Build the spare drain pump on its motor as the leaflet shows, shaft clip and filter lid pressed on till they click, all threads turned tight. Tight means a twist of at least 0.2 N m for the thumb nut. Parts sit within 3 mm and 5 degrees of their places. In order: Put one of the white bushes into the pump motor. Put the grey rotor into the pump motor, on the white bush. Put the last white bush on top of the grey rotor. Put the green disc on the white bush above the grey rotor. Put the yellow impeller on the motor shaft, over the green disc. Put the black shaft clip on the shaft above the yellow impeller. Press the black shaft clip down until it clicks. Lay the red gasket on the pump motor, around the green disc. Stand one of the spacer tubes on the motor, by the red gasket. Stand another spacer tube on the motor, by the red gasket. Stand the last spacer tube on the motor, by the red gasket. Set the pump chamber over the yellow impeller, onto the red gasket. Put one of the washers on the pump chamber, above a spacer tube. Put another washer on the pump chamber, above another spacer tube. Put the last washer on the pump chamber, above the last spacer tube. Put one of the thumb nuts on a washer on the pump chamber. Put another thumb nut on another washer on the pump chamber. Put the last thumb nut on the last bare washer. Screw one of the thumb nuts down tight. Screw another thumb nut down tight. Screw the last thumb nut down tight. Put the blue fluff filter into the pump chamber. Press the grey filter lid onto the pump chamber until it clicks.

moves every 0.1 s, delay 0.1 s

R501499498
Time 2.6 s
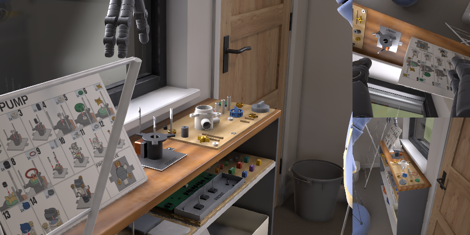C519 R475554551500600500473500404152t500408677i515590678m485590678e558456627

R501499498 B500500495
B500500481
B500500464
B500500450
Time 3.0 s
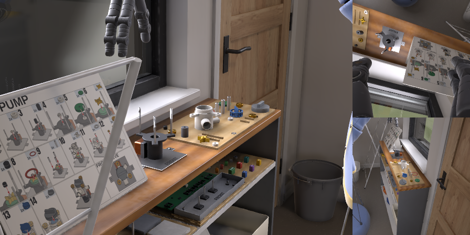C519 R475554558500600500469500405152t500408677i515590678m485590678e560456629

B500500440
B500500436
B500500438
B500500445
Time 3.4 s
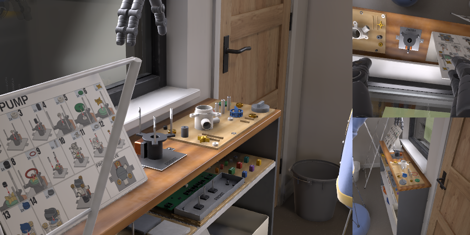C519 R482554588500600499453499412152t500408677i515590678m485590678e577456642

B500500457
B500500475
hold
hold
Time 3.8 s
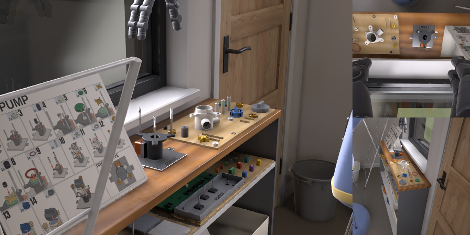C519 R488554605500600499444499417152t500408677i515590678m485590678e590456650

hold
hold
hold
hold
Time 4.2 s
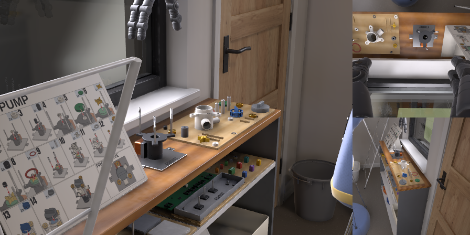C519 R488554605500600499444499417152t500408677i515590678m485590678e591456650

hold
hold
hold
hold
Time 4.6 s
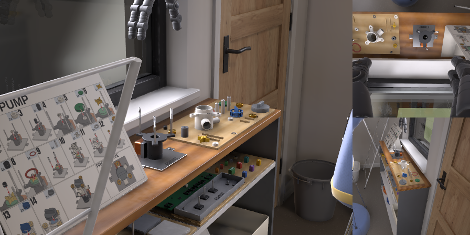C519 R488554605500600499444499417152t500408677i515590678m485590678e590456650

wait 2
R500499498
hold
R502503498500497500500t500507500i500493500m500493500
R507511498500490500500t500512500i500488500m500488500
R513523497500481500500t500511500i500489500m500489500
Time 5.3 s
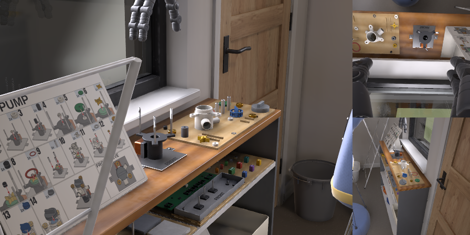C519 R489555605500600499447499415150t500413677i515585679m485585679e590456651

R520536497500471500500t500509499i500490499m500490499
R525546497500462500500t500507500i500489500m500489500e504508518
R528552496500458500500t500506500i500489500m500489500e504508517
R530555495500455500500t500506500i500488500m500488500e501510516
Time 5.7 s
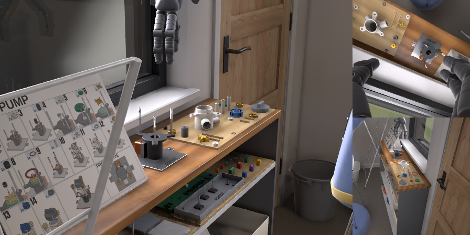C519 R497572604500600500491500400123t500425677i515571678m485571678e592459657

R530556496500454500500t500507500i500489500m500489500e499511516
R530556497499454500500t500507500i500489500m500489500e497511514
R530556496499455500500t500508500i500488500m500488500e493512511
R530556496500455500500t500509500i500488500m500488500e490514509
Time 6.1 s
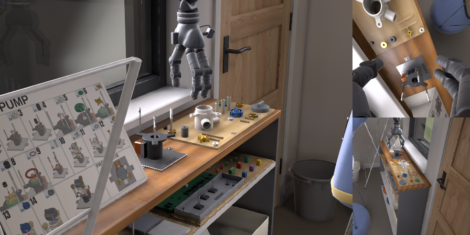C519 R510597603500600500557500418101t500433677i515557678m485557678e592462662

R530556496500454500500t500509500i500488495m500488495e487516507
R529554496499455500500t500509500i500488489m500488489e485516505
R527549496499459500500t500509500i500487483m500487483
R523540497500466500500t500509500i500489487m500489487
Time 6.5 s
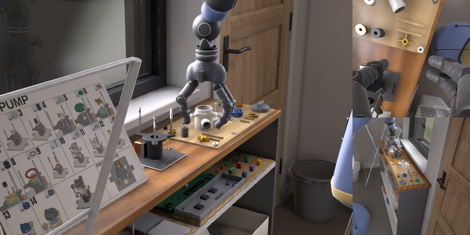C519 R523622602500600500596500472073t500444677i515540670m485540670e586468664

R516528498500477500500t500511493i500490493m500490493
R509515498500486500500t500512487i500490498m500490498
R504506498t500512483i500494499m500494499
Rt500512488i500495500m500495500
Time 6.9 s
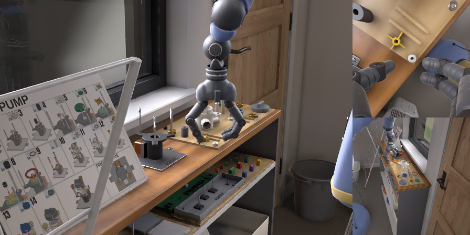C519 R529633602500600500600500503045t500459668i515527660m485527660e581473665

Rt500509494i500496500m500496500
Rt500507499
Rt500505500
Rt500506500i500499500m500499500
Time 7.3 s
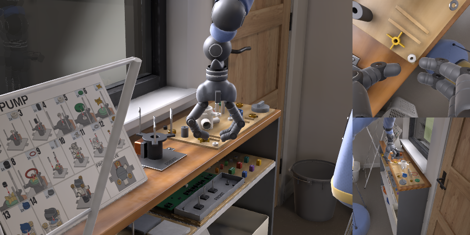C519 R529633602500600500600500503029t500471659i515522660m485522660e581473664

R501498498t500504499i500499499m500499499
Rt500502500i500499500m500499500
Rt500502499i500497499m500497499
R500499499t500506497i500494498m500494498
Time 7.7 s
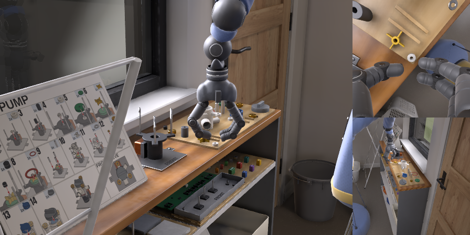C519 R529633602500600500600500503024t500475658i515521660m485521660e581473664

Rt500501500i500501500m500501500
hold
R500502500t500498502
R500505501e498503501
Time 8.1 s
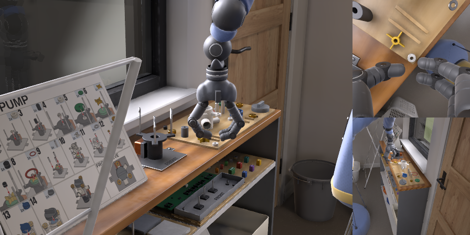C519 R529633602500600500600500503021t500477658i515521659m485521659e581473664

R501509501500499501500
R501511500
R500510499
R500508498
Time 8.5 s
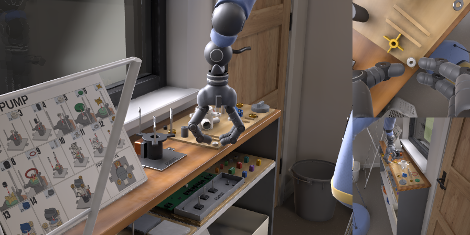C519 R529637603500600500600500504022t500477659i515522659m485522659e579475665

R500506498
R501503499
R501501499i500500501
hold
hold
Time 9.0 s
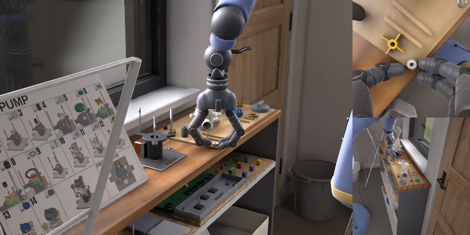C519 R529639602499600500600501504022t500477658i515521659m485522659e577477665

Rt500500501
Rt500503501i500498501m500497501
R500500499t500505501i500496501m500496501
R500499499m500495500
R500499499t500504500i500495500m500495500
Rt500503500i500495500m500495500
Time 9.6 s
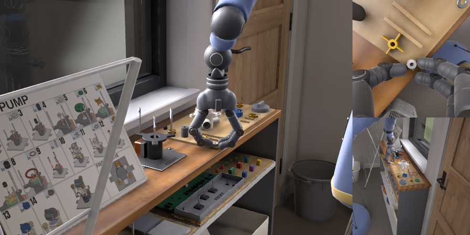C519 R529639602500600500600500504015t500481659i515519660m485517660e577477665

Rt500503500i500495500m500495500
R501499499t500503500i500495500m500495500
Rt500499500i500501500m500495500
Ri500501500m500495500
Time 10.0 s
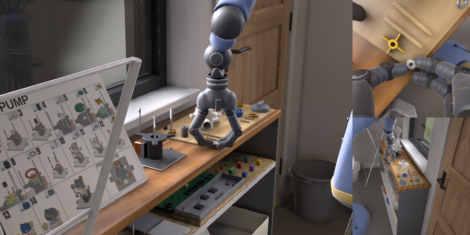C519 R529639603500600500600500504008t500483659i515515661m485512660e577477665

Rt500501499i500498499m500500499
R500499499t500503499i500496499m500500499
R500498499t500504498m500500499
R500496499
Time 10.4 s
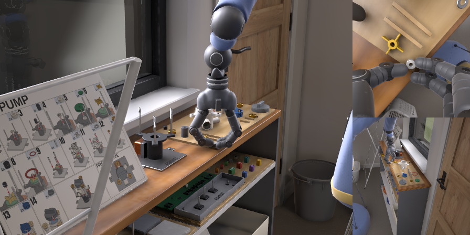C519 R529639603500600500600500504007t500483659i515515660m485509659e577477665

R500493499
R500492498i500496498
R500491498
R500489498e505493498
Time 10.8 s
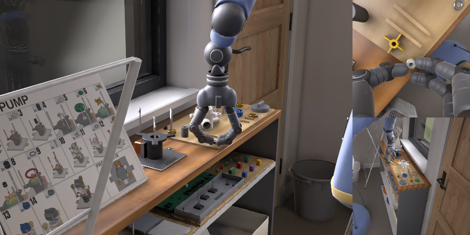C519 R529636603500600500600500504006t500483659i515516661m485509659e579476665

R500489499t500503499
R501490499t500502499
hold
hold
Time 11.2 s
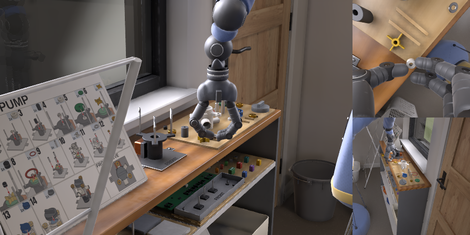C519 R529632603499600500600501504006t500483659i515515660m485509659e581473665

Ri500497499
R499499498
hold
hold
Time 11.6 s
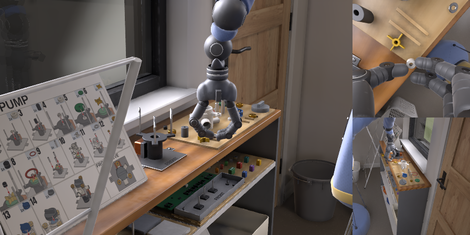C519 R529632603500600500600500504006t500483659i515515661m485509659e582473665

R501489499
R500477499
R498464498e520480497
R494457496500501499500e522477493
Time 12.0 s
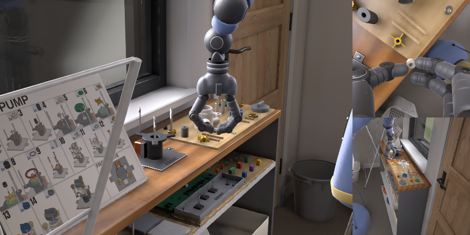C519 R529626603499600500600501504006t500483659i515515661m485509659e584470665

R486457493500503499500
R479463491501508500500
R478474491501524500500
R481486492500540499500i500496498e492506499
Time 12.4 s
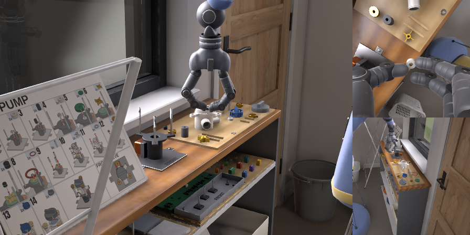C519 R522609600499600500600501494006t500483659i515515661m485509659e592461661

R480491492500548500500t500503499e488510501
R478492491500550500500i500495498m500499500e485512501
R473490488500550500500e481513498
R469490487501550500500e478515495
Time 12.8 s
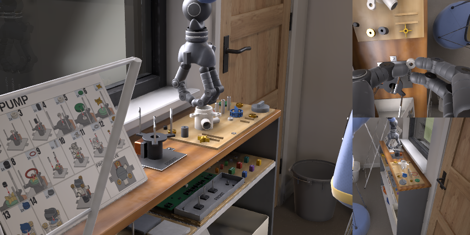C519 R513605597500600500571500430006t500483659i515515661m485509659e587464660

R468490486501550501500e477516494
R469491487501550501500e478516495
R475492489500550501500e480516497
R482494492500550500500e484517501
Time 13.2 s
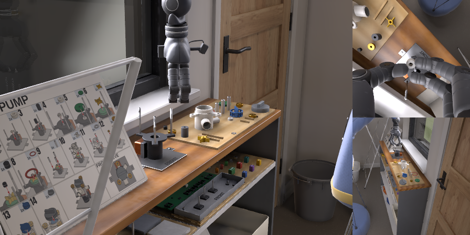C519 R499601591500600500505500400006t500483659i515515661m485508659e578470657

R486495494500548500500e486517502
R486496493501542501500e486516500
R480498491501528501500e483513493
R475500489500514500500e481510486
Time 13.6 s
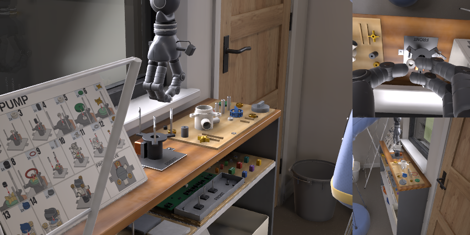C519 R493599589500600500442500418006t500483659i515515661m485508659e572477657

R479506490500505500500
R486510493
R494507497
R499502498t500502499i500496498m500501500
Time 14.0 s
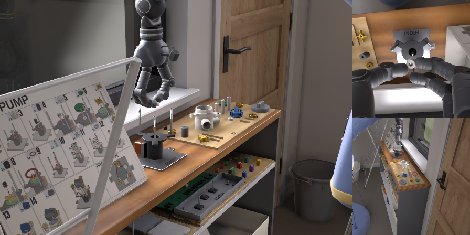C519 R484602586501600500436500423006t500483659i515515661m485508659e566480652

hold
hold
R500505498
R500512498
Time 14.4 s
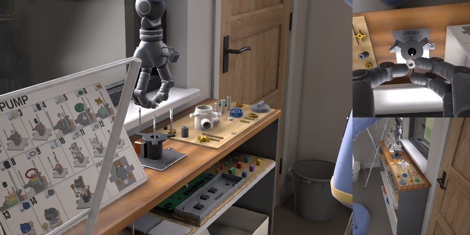C519 R485603586500600500436500423006t500483659i515515661m485509659e565481652

R500519498
R499522498
R500520498
R501514498e494508499
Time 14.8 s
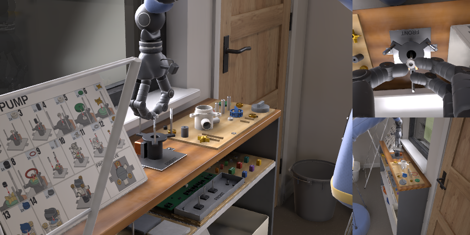C519 R484612585500600500436500423006t500483659i515515661m485509659e562486653

R500505499
R500500498
hold
hold
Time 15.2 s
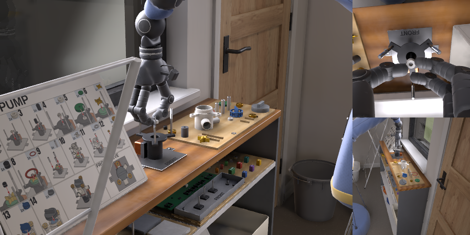C519 R484614585500600500436500423006t500483659i515515661m485509659e561487653

R500501500
R499503500
R499503500
R500503499
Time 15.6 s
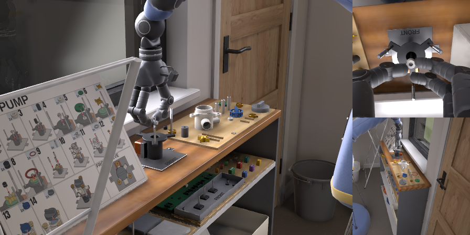C519 R484615586500600500436500423006t500483659i515515661m485509659e561488653

R501504498
R501505498
R500508499
R500510499
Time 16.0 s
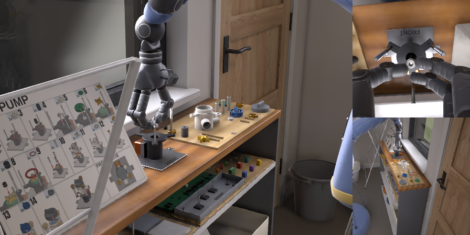C519 R484617586500600500436500423006t500483659i515515661m485509659e560489653

R500510499
R500509499
R501507499
R501504499
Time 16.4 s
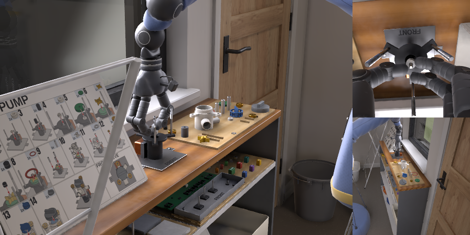C519 R484622586500600500436500423006t500483659i515515661m485509659e558492654

R500502499
hold
hold
hold
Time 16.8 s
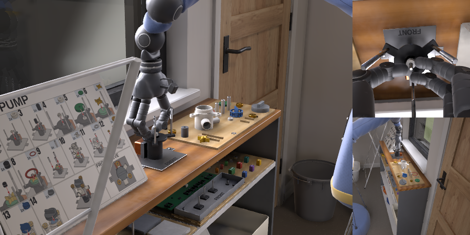C519 R484623586500600500436500423006t500483659i515515661m485509659e558493654

Rt500501499i500498499
Rt500499500i500499500
Rt500498500i500502500m500502500
Rt500497500i500503500m500503500
Rt500496500i500505500m500505500
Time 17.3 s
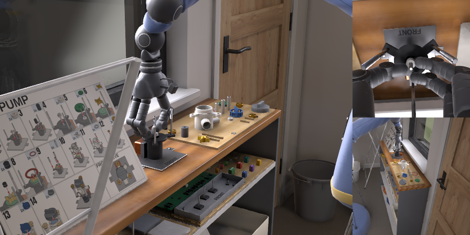C519 R484623586500600500436500423008t500482659i515515661m485509659e558493654

Rm500508501
R501499498i500502500m500507501
hold
Rm500503500
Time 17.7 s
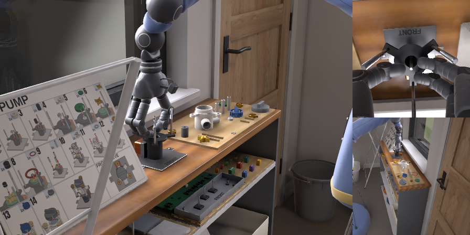C519 R484623586500600500436500423017t500479659i515520661m485517660e558493654

hold
R500497499t500500499i500500499
R500494499
R500491499
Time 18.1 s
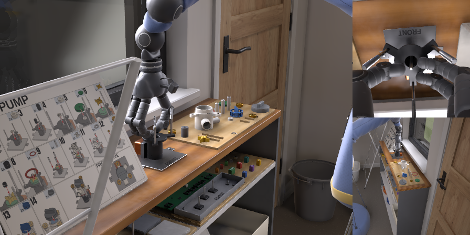C519 R484623586500600500436500423019t500478659i515520660m485520660e558493654

R500488498e503492497
R500483498
R501476498
R501473499
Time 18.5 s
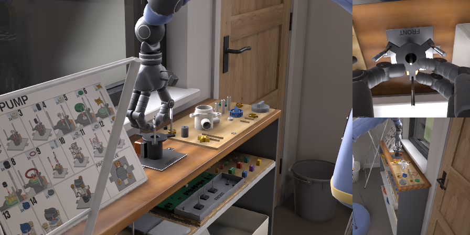C519 R484617585500600500436500423019t500479658i515520660m485520660e560489653

R500471499
R500474499
R500480499e506489495
R500488498
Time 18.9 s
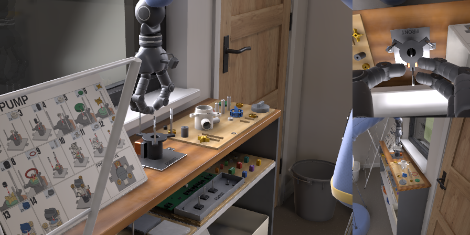C519 R484606586500600500436500423019t500479658i515520660m485520660e564484653

hold
hold
hold
hold
